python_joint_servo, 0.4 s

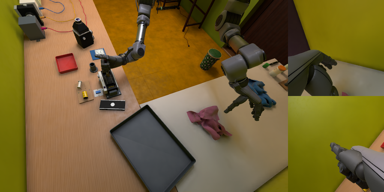R joints -9 1 74 55 50 38, 454 -377 179, 100 -4 9, -5 -99 13, 0, tips 65 95 80, 22 46 57, 5 45 54, -12 42 48, -28 42 55. L joints 12 -3 92 133 71 -90, 583 275 209, 49 10 -87, -16 -97 -20, 96, tips 15 12 123, 26 -105 124, 5 -106 125, -16 -106 122, -40 -102 103. Torso joints 656. Base. Camera 845 -187 694, -49 4 -87, -12 99 11
right.servo_j([-0.149, 0.016, 1.299, 0.965, 0.881, 0.670])
right.gripper.move(0.000)
right.move_thumb(0.065, 0.095, 0.080)
right.move_index(0.022, 0.046, 0.057)
right.move_middle(0.005, 0.045, 0.054)
right.move_ring(-0.012, 0.042, 0.048)
right.move_little(-0.028, 0.042, 0.055)
left.servo_j([0.210, -0.053, 1.606, 2.314, 1.232, -1.575])
left.gripper.move(0.096)
left.move_thumb(0.015, 0.012, 0.123)
left.move_index(0.026, -0.105, 0.124)
left.move_middle(0.005, -0.106, 0.125)
left.move_ring(-0.016, -0.106, 0.122)
left.move_little(-0.040, -0.102, 0.103)
torso.move(0.656)
base.move(0.000, 0.000, 0.000)

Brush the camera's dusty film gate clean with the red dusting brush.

right.servo_j([-0.078, -0.019, 1.220, 0.930, 0.896, 0.677])
right.move_index(0.022, 0.049, 0.056)
right.move_middle(0.005, 0.047, 0.053)
right.move_ring(-0.012, 0.044, 0.046)
right.move_little(-0.028, 0.043, 0.054)
left.servo_j([0.210, -0.052, 1.607, 2.315, 1.232, -1.576])
